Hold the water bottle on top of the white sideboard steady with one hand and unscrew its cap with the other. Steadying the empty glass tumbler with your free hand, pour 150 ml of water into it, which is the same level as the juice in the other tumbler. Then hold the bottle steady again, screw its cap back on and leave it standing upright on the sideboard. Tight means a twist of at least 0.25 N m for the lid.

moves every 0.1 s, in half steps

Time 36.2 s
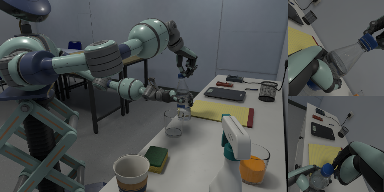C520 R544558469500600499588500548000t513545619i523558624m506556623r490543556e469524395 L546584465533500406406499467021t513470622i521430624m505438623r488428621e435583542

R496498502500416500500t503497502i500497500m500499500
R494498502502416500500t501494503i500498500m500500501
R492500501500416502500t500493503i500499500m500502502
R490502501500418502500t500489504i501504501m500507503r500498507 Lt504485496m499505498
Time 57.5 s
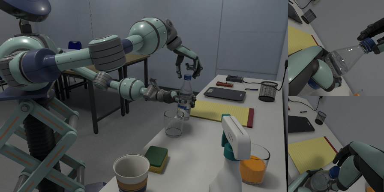C520 R546558467500600500599500489046t515517625i524577625m507577625r490540566e471520402 L547584463532501405405499468022t516465622i521421625m504435622r487428621e436581540

R496502496500590500500t500502500i500498500m500498500e517488594
R496500500500600500500t501504500 Lt500490498i500506500
R496500500500600502500t501510498i499495499m500495499r500500498
R496502500500586502500t500502500i500498500m500498500r500499500
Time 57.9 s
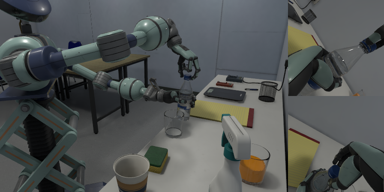C520 R547558467500600500569500428036t515523624i523573625m507574625r490540565e473517419 L547584463532501405405498468023t516466622i521421625m504435622r487428621e436581540

R492502499500568500500t500503500i500495500m500495500r500500501 Lt500488497i500505500m500502500
R492502497500540500500t500502501i500493501m500493501r500500501
Ri500496500m500496500
R494500498500502500500t500504500i500501500m500495500
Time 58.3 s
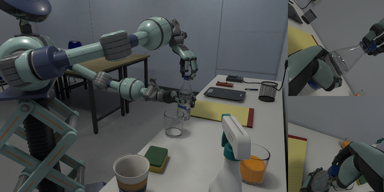C520 R546558467500600500550500413029t515525625i524569626m506569625r490540566e473518430 L547584463532501405405499468023t516466622i521421625m504435622r487428621e436581540

Rt500505500m500496500
Rt500509498i499493499m500495499r500500499
Rt501517495i499487498m499491497r500500497
Rt501514496i499490498m499493497
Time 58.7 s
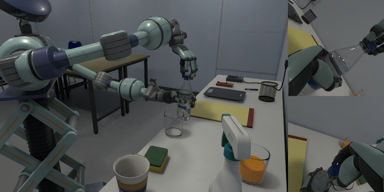C520 R546558467500600500550500413024t515528624i524568626m506567625r490540564e473518430 L547584463532500405405499468023t516466622i521421625m504435622r487428621e436581540

Rt501515496i499491498m499492497r500500497
Rt501515495r500500497
hold
R494500500t501514496i499492498m500493497r500500497
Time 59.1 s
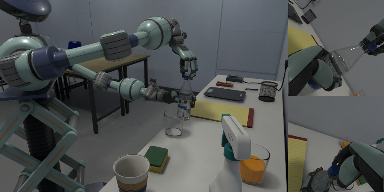C520 R546558467500600500550500413024t515528624i524568626m506566625r490540561e473518430 L547584463532500405405499468023t516466622i521421625m504435622r487428621e436581540

R494500502t501513496r500500497
R494500504m500494497
R494500506r500501497
R494500506
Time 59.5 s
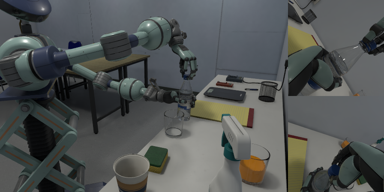C520 R546558468500600500550500413024t515528624i524568626m506567625r490541558e473518431 L548585463533500405405498467023t516466622i521421625m504435622r487428621e436581540

L494504498500500502500
Rt502517495i499490497m500491497r500501499
R494500498t502520494i498489497m500490497
Rt502523492i498487496m500489496r500502499
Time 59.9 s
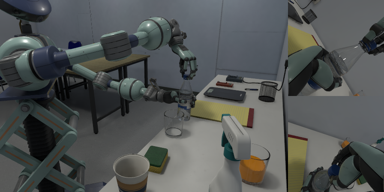C520 R546558468500600500550500413024t515528624i524567625m506566625r490542556e473518431 L548585463533500405405498467023t516466622i521421625m504435622r487428621e436581540

hold
Rt502515496i499491498m500493498 L492504495
hold
R494498498500496500500t502514496i499492498m500494498
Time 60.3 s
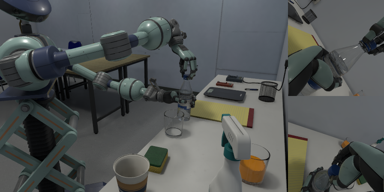C520 R546558468500600500550500413024t515528624i524567625m506566625r490543556e473518431 L547585463533500405405498467023t516466622i521421625m504435622r487428621e436581540

R494498498500476500500t501513496e500500498
R496498496500452500500i499492498
R496496496500428500500t500512497
R498496498500410500500m500495498
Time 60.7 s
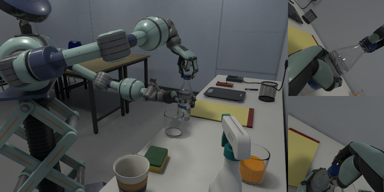C520 R546558468500600499579500439024t516528624i524568625m506566625r490543556e473517420 L547585463533500405405498467023t516466622i521421625m504435622r487428621e436581540

R498496498500396500500e494516419
R496494498500388498500
R496494498502392498500e491524435
R496494498500400498500t501515496i499491498m500494498e493522459
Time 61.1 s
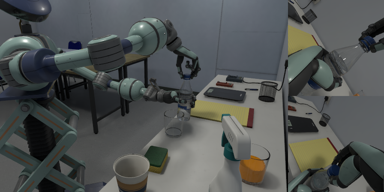C520 R546558468500600500599500511024t516527624i524567625m506566625r490543556e470520401 L548585463533500405406498467023t516466622i521421625m504435622r487428621e436581540

R498494498500408498500t501517495i499490497m500493497 Lt499488496i499505500r501502499
R498494500500414498500t501518494m500492497
R498494498500418500500t501519494i498488497m500491497
R496494498500418500500i498489497
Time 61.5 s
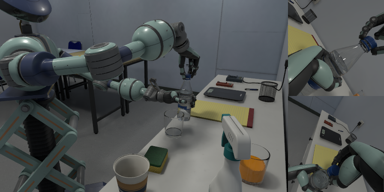C520 R546558468500600500575500567024t516528624i524567625m506566625r490543556e469525395 L548585463533500405405498467022t516466622i521421625m504435622r488428620e436582540

R496496500500418500500
R494496500498418498500e527514574
R492496499498428498500
R490498499500442498500
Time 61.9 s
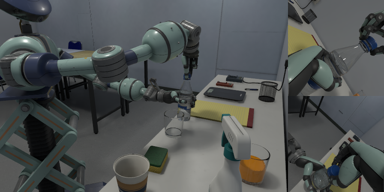C520 R546558468500600500530500596024t516527624i523567625m506565625r490543556e472528402 L548585463533500405405498467022t516466622i521421625m504435622r488428620e436581540

R490500499498452500500
R490500497498454500500
R488500499498462500500t500514496i499492498m500495498
R488500499498478500500
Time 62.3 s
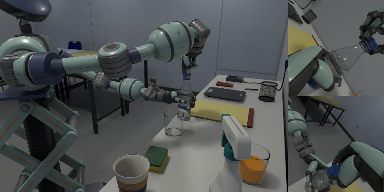C520 R546558468500600501501499600024t516527624i523567625m506565625r490543556e474527413 L547585463533500405405498467022t515466622i521421625m504435622r488428620e436581540

hold
hold
hold
hold
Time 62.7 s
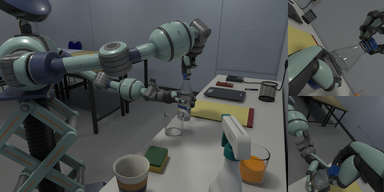C520 R546558468500600500499500600024t516527624i523567625m506565625r490543556e474527415 L547585463533500405405498467022t515466622i521421625m504435622r488428620e436581540

hold
hold
hold
Rt499508498i500496499m500497499
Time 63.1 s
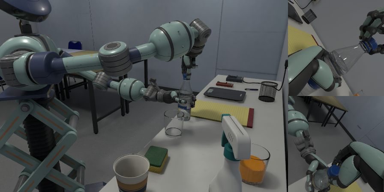C520 R546558468500600500499500600024t516527624i523567625m506565625r490543556e474527416 L547585463533500405405498467022t515466622i521421625m504435622r488428620e436581540

Rt500501500i500499500m500499500
Rt500499500i500501500m500501500
hold
Rt500500499i500501500m500502500
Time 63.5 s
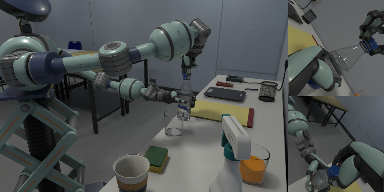C520 R546558468500600500499500600028t516525624i524568625m506567625r490543556e474527416 L547585463533500405405498467022t515466622i521421625m504435622r488428620e436581540

Ri500502500
Rt500496500i500505500m500505500
Rt500492500i500507500m500508500r500498504
Rt500494500i500505500r500497506 L494504498
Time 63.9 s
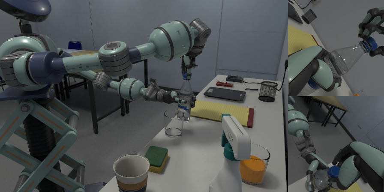C520 R546558468500600500499500600039t516520624i524574625m506573625r490542558e474527416 L547584463532500405405498468022t515466622i521421625m504435622r488428620e436581540

R490500499r500498507
Ri500501500r500499506
Rr500500504 Lt501489497i500506500
R490500497500510500500r500500503
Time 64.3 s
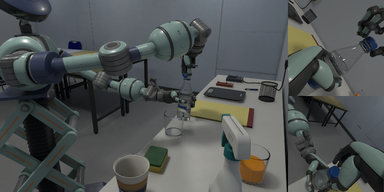C520 R546558468500600500500500600042t515518624i524575625m506575625r490540565e474527416 L547585463532501405405498468022t516466622i521421625m504435622r488428620e436581540

R492498497500526500500
R494498498500540500500
R494496498502544500500
R496496500502546498500
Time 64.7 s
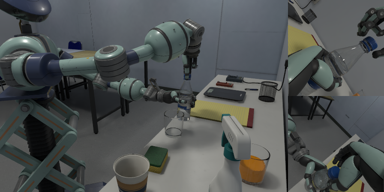C520 R546558468499600500527501596042t515518624i524575625m506575625r490541566e473528406 L547585463532501405405498468022t516466622i521421625m504435622r488428620e436581540

R498496500502558498500
R496496500502572500500
R496494500502580500500e493482483
R494496500502582500500
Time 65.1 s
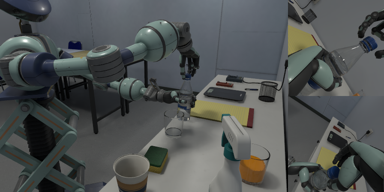C520 R546557468500600499571500570042t515518624i524575625m506575625r490541566e470527396 L547585463532501405405498468023t516466622i521421625m504435622r488428620e436581540

R496496502502582502500
R496500502502586502500
R496498504502588502500
R496498502502594500500
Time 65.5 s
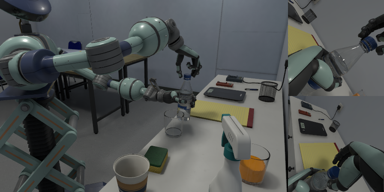C520 R546557468500600500599500516042t515518624i524575625m506575625r490541566e470521398 L547585463532501405405498468022t516466622i521421625m504435622r488428620e436581540

R496500502502598500500
R496500502502602502500
R496500502502604502500
R496500500500604502500t500503500i500497500m500497500e514494633
